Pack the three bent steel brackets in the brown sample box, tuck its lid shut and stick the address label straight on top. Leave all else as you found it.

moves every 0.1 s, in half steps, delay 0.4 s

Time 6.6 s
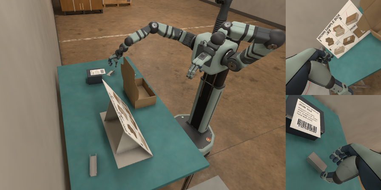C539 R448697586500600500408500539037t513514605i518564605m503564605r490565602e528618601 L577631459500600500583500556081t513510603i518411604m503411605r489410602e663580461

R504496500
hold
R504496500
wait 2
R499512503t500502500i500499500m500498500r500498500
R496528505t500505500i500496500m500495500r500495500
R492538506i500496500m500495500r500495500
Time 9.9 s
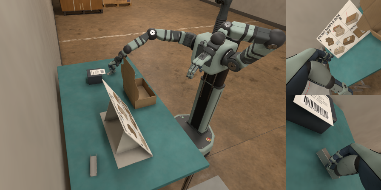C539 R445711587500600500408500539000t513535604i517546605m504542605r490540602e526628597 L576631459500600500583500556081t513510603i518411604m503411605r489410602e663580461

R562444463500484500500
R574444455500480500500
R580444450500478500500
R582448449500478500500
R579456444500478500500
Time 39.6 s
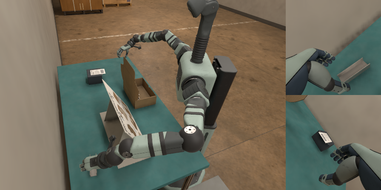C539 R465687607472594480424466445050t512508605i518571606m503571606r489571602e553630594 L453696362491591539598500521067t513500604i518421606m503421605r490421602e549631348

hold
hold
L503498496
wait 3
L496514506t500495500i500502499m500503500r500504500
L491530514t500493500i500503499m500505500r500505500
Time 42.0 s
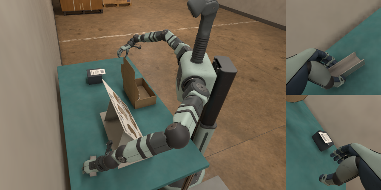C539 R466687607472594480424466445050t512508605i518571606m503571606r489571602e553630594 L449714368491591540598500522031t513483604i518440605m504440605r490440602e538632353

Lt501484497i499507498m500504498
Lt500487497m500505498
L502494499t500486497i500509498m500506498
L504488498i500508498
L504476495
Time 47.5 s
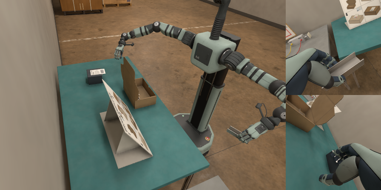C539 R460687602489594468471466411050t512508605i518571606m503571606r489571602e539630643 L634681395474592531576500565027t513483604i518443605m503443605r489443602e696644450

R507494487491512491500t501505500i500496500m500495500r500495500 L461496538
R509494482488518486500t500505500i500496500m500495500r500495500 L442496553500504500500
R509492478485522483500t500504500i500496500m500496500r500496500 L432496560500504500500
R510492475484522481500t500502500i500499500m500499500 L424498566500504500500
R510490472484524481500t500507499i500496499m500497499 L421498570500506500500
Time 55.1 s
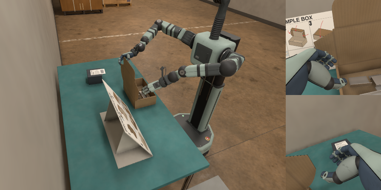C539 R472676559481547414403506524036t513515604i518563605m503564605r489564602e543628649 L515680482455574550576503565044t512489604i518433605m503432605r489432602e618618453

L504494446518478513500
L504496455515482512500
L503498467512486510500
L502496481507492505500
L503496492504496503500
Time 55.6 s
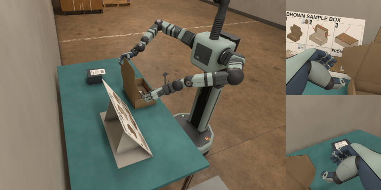C539 R472676559481547414403506525036t513515604i518563605m503564605r489564602e543628649 L514677465434556549559499581044t512489604i518433605m503432605r489432602e626626446

hold
hold
L503500501
hold
hold
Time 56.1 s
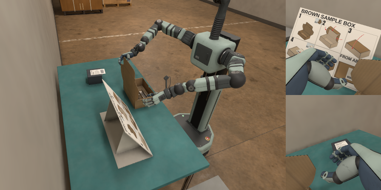C539 R472676559481547414403506525036t513515604i518563605m503564605r489564602e543628649 L514676457425547547550494586044t512489604i518433605m503432605r489432602e629629445

R491498491497506504500 L487498497497494504500t500496500i500503500m500504500r500504500
R478498480495512507500 L470500495497488508500t500494500m500502500
R467502472494518510500 L455502492497482511500t501480497i500511499m500506499
R460502466494522510500 L448502491497478513500t500499500i500502500m500502500
R458500466494522510500e465506437 L445500490496476513500m500501500
R462498466493522513500e468510433 L449498493496476513500
R472500472495522512500 L460496496495478512500
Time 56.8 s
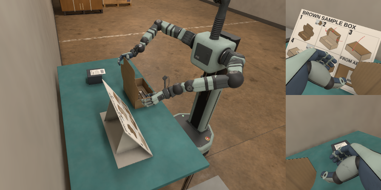C539 R469676557476545414404504529036t513515604i518563605m503564605r489564602e541627646 L511676456422545543546496589039t512486605i518435605m503435605r489435602e625630446

R484498477497522511500 L471498501494480510500
R498496483498520510500 L488498506495480507500
R512496492501516506500 L504496512496482505500
R525494501501516506500 L517494516495484503500
R535492507501516506500 L526496520495486503500
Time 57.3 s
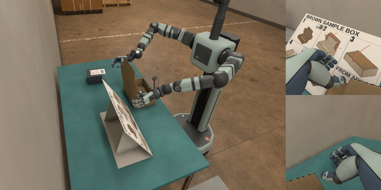C539 R457676548453536420413496549036t513515604i518563605m503564605r489564602e531628628 L495677453409536522525505597035t512485604i518437605m503437605r489436602e609636456

R541494506503512505500 L532496524495488503500
R543494505502510504500 L534496527496490502500
R543494500501508502500t502495501 L530496532496492502500
R542496494501506502500t502493501 L525496535498494501500t502505500
R539496489t503491501 L519498537t502506500
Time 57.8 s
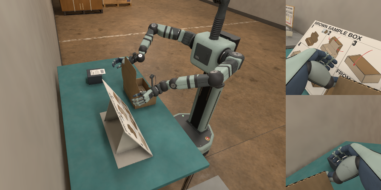C539 R460676547439533428422490561034t512517604i518563605m503564605r489564602e531628625 L497676456406534507511509599034t512483604i518437605m503437605r489436602e608637457

R536498486t503492500 L515500533500498500500t503506500
R533498485t503493500 L509498531t502505500
R529498483 L507498530t502504500
R525500483499498498500t502497500 L505498531502502499500
R524500481499496498500 L502500530502504499500
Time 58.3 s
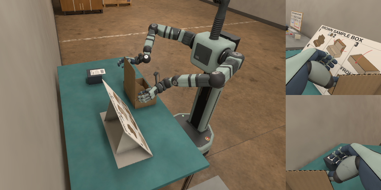C539 R469675548434533432426488566034t511517605i518563605m503564605r489564602e531630626 L504676462406533500504512599034t512483604i518437605m503437605r489436602e609638456

R519500479499492498500t501499500 L499500525502508499500
R514500479499486498500t501500500 L497500520502514499500t501501501
R508500485499478498500t500501500 L496500513504522500500
R503500487498472496500 L495500507504528500500e513472491
R497498490498468496500t499498500 L492498502504532498500t500503500
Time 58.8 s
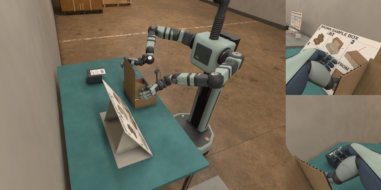C539 R476675543436533431424489565039t514512605i518563605m503564605r489564602e530632625 L506676471406533502506511599037t513487604i518437605m503437605r489436602e608639457

R495500494500466496500e508464498 L491500500504534498500
R493500495500464496500 L493500499504536498500
R494500492498464496500t499495501 L493500499504536498500t500505500
R494500492499466498500 L491500500504536498500t500506501
R494500492499466498500t500494501 L491500500504534498500t500507501
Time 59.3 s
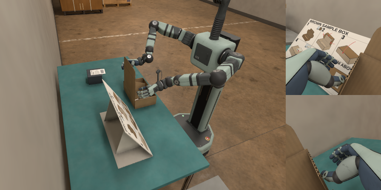C539 R477675539453534419412492548034t514517604i518563605m503564605r489564602e531621623 L504676474409534522526508596034t513483605i518437605m503437605r489436602e610633455

R495500491499464498500 L489500501504534498500t500508501
R496500488501466497500t500494500 L490500503504534498500
R496500488501466497500 L491500505503534496500
R499500489501466497500 L492500506503534496500t501506500
R503498487501468497500 L492500511501532497500
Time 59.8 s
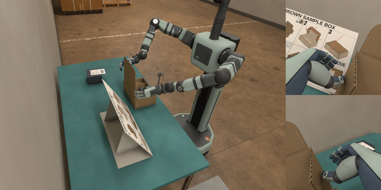C539 R476676538483534408402495517035t513516605i518563605m503564605r489564602e533619626 L501676474421534552556505582034t512483604i518437605m503437605r489436602e614630453

R505498484501470497500t501498500 L491500514501532497500
R509498482501472497500 L492500520504528498500t502504500
R512500480501474497500t502499501 L493500522504524498500t503503500
R514500479501480497500t502500501 L495500525502520499500t503502501
R514498479499486498500 L496500522502514499500t503500501
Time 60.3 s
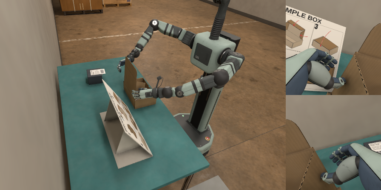C539 R475676535514534407401497484038t512513604i518563605m503564605r489564602e532621624 L499676475442535574580503561037t511487604i518437605m503437605r489436602e611633454

R511498483500490500500t503502500 L498500517502508499500t503498501
R510498488500494500500 L499500512502506499500t503497500
Rt503502500 L499498507t503497500
Rt502502500 Lt502497500
hold
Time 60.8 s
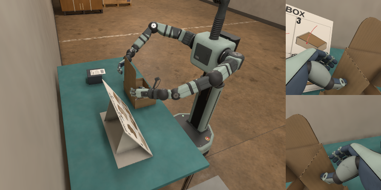C539 R478676531535534413407500463039t511512605i518563605m503564605r489564602e530624619 L498677481461534585591501541040t512490605i518437605m503437605r489436602e606637459

Lt501498500
hold
hold
Lt501499499
hold
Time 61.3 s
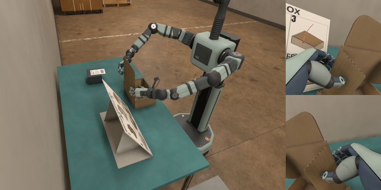C539 R479676530537534414408500460036t513515605i518563605m503564605r489564602e529625618 L497677482464534587592500538037t513486605i518437605m503437605r489436602e605638460

Rt501500500i500498500m500498500r500498500 Lt500499500i500501500m500502500r500502500
R504498495t499500500i500495500m500495500r500495500 L500500504t499500500i500505500m500505500r500505500
R504498491i500495500m500495500r500495500 L497500508r500505500
R505498488i500495500m500495500r500495500 L497500511t500501500i500505500m500505500r500505500
R506498486i500495500m500495500r500495500 L495500512i500504500m500505500r500505500
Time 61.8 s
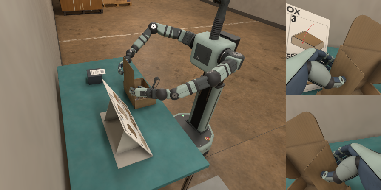C539 R479676529537534414408500460035t513515605i518563605m503564605r489564602e529625618 L497677482464534587592500539035t513485604i518437605m503437605r489436602e605638460

R506500486t501500500i500495500m500495500r500495500 L492500511i500504500m500505500r500505500
R506500486500502500500i500499500m500495500r500495500 L492498511500500500500i500504500m500505500r500505500
R504498487m500495500r500495500 L494498510i500505500m500505500r500505500
R504496487t501508499i500495499m500498499r500495500 L493498508i500505500m500505500r500505500
R503498489t503526493i499485495m500495497 L495498507i500505500m500505500r500505500
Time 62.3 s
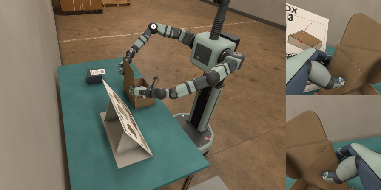C539 R479676527537534414408500461028t512515605i518556606m503556605r489556602e529625616 L495677484464534587592500539029t512486604i518444605m503445605r489444602e603639461

R502498490t505539484i499478491m500491495r501494498 L496498505i500505500m500505500r500505500
R502498490t505537482i499478490m501489495r501492497 L495498503i500505500m500505500r500505500
R501496493t503526486i499480490m501491497 L496498505i500505500r500505500
R503496492i499477488m501490496 L498498505i500505500m500500499r500505500
R504496494t503527485i498476488m500489496 Lt502488499i500504498m500503499r500505500
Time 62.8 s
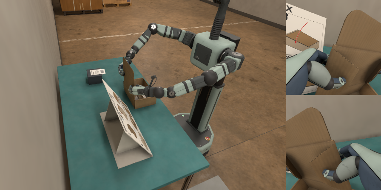C539 R479676524536534413408500461011t513526603i517549604m503551604r489550603e529625615 L493677486464534587592500538023t512487604i518451605m503452605r489451602e602640463

Rt504529484m500489496 L503498501t503471493i499512493m501507496
Rt504530483 Lt505459483i498519488m501511494r501507497
Rt503525487i498481490m500492496r500498499 L504498500t505464482i498519488m501510494r502509495
Rt502520491i498484492m499493496r500499500 Lt505465482i498521488m501512494r502508496
Li498523487m501513494
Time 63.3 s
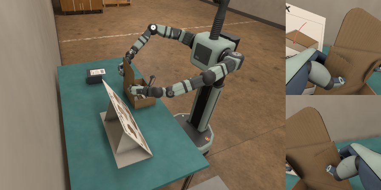C539 R478676523536534413408500461001t513531602i518545604m504546603r490546601e528625613 L492677487464534587592500538014t512483604i518457605m503456605r489458603e600641465

Ri498484492 Li498523487m502512494
Lt505464481
hold
hold
hold
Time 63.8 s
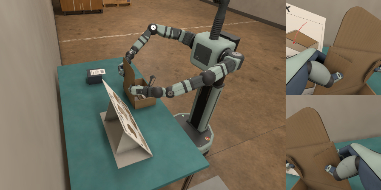C539 R478676522536534413408500461002t513530602i519545604m503545604r490546601e528625613 L491677487464534587592500538003t512476603i517461604m504460604r489460602e600641465

hold
L506498504
hold
Rt501521491m501492496r500498499
hold
Li498521487m501512492
Lt502480493i499511495m501506497r501503498
L504496500t500499500i500501500m499500500r500501500
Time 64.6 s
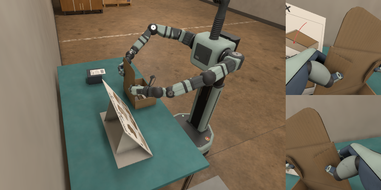C539 R478676522536534413408500461002t512530603i517544604m503545604r490546601e528625613 L492677487464534587592500538003t512476603i517461604m503460604r489460602e600641465

L506496499t500501500i500499500m499499500r500499500
Rt501521491i500485493m501492495 L506496499
L508494494t500500499i500499499m500499499r500499499
L511492486t500500499i500499499r500499500
Rt502525488i501483491m502491494 L515488472t500503499i500495499m500495499r500494500
Rt503528485i501480489m502489493r500498499 L521484462t501504500i500485500m500486500r500489500
Rt504531482i500478487m502488492r500497499 L522476455t501507501i500482501m500482501r500483500
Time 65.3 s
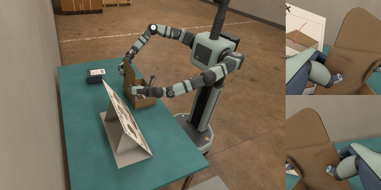C539 R478676522536534413408500461002t512530603i515544604m502545604r490546601e528625613 L492676486464534587592500538008t512479604i517458605m503458604r489458602e601640464

Rt503528485i499480489m500489493 L519468454496500502500t501509501i500484501m500484501
Rt500521490i499485492m498491494r500499500 L514456457492498502500t501511501i500488501m500487501r500487500
Rt500520492i499486493 L505440461486496503500t500509500i500489500m500489500r500488500
R504500498t500520491r501498500 L493422470478496505500t500504500i500492500m500492500r500489500
L485406476471496506500
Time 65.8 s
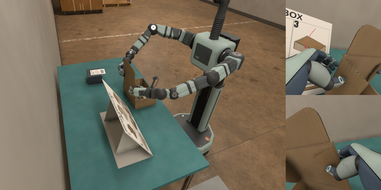C539 R478676523536534413408500461001t513530603i518544604m506545603r489545601e528625613 L495672477464534587592500539031t512486604i517443605m503443604r489445602e603639461

R503504501t502525488i502483491m502490494r501497499 L477402485469494505500t500498500
R503506501t503528486i502480489m502489493r500496498 L471408497469494505500t500497500
R504508500t504531482i501478487m500488492 L469426518470494507500t500497500
Ri500480488 L466446542470494507500
R504508500t503531483 L461468565471494506500
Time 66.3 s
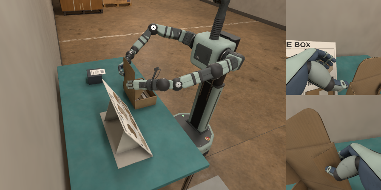C539 R478676522536534413408499461002t511530603i515544604m504544603r490545602e528625613 L492651468458551575590514541053t513495604i518430605m503430605r489429602e604624463

L458486585473494505500
L459496591475496504500
L463500589476496506500
L473504575478494505500
L487508558481494503500
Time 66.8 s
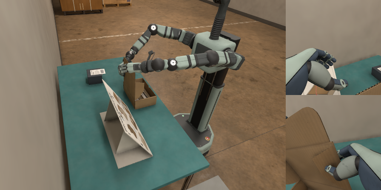C539 R478676523536534413408499461001t513530603i517544604m506544603r489544601e528626613 L482639478452565559587528540050t513493604i518430605m503430605r489429602e599615472

L503510541485496501500
L517510525488496499500
Rt502531483i499481489m499487492 L529512517491496500500e516474496
L535512516492496502500
L538516517492498502500
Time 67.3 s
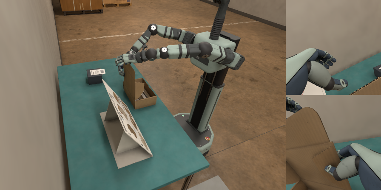C539 R478676523536534413408499461001t513530603i517544604m506544603r489544601e528626613 L475641499447574541584540536050t513492604i518430605m503430605r489429602e593608489

Ri499481489m501489492r501496498 L538522517494498501500
L532528515494498501500t498505500
L527534513
Rt503532482i499483490 L522542511496500497500t497508500
R498508496 L516544510495498496500
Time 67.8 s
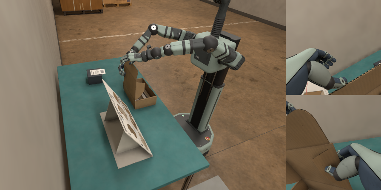C539 R479676523537534413408499461001t512529603i517543604m503544602r489545601e528626613 L484643503444576534582544536045t514487604i518430605m503430605r489429602e599599487

L511542508495498496500t496506499
L510536506497498495500t496506499
L508538503499498494500t496507500
L504538500500498491500t496508500
L501538497500498491500
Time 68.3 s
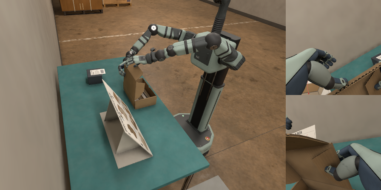C539 R479676523537534413408499461001t512529603i517543604m504544602r490545601e528626612 L489649506445578530582545536047t514490605i518430605m503430605r489429602e601596487

L498532496498500492500t496508500
L498526496499500494500
L500520496t495508499
L501516497501500497500
hold
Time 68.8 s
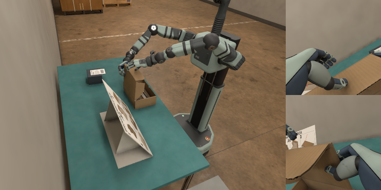C539 R479676523537534413408499461001t512529603i517543604m504544602r490545601e528626612 L490657506450582528584540536049t514491604i518430605m503430605r489429602e598598489

Lt496504500
Lt497502500
Lt497501500
Rt503531483m500488492 Lt497500500
R502506499t501517494i500491496m500493497r500498499 L501504497501500497500t497500500
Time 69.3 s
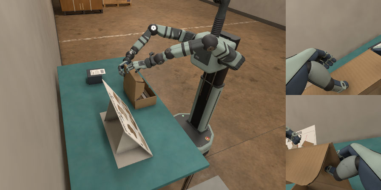C539 R478676523536534413408499461001t512529603i517543604m504544602r490545601e528626612 L490659506451583528585538536053t512495604i518430605m503430605r489429602e598599489

R502502499t500499500i500499500m500499500r500499500 L499504498501498493500t498500500
R502498499i499500500m500501500r500501500 L499506498502498490500t498499500
Ri499501499 L499506498503500487500
R501496506t499500499i500501499m500501499r500502500 L498506496502500483500t498498500
R497492515i500501500m500501500 L498504496504500482500
R490486528t500497500i500505501m500505500r500505500 L499504498504498482500t498498500
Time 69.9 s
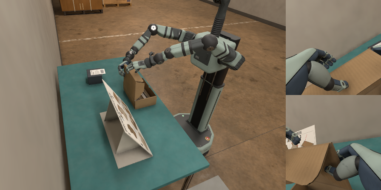C539 R478676523536534413408499461003t513528603i518544604m504544603r490545601e528626613 L490660506453584528586535537052t512495605i518430605m503430605r489429602e598599490

R484480542t501497501i500509501m500508501r500508500 L500504500502498483500
R480480549501502502500t501497501i500509501m499508502 L503504501502500483500t499498500
R480486544505502502500r500505501 L505506502503500485500
R478496532512506505500t500501500i500502500 L511506503503498487500
R477508516516512510500 L519508506499498489500
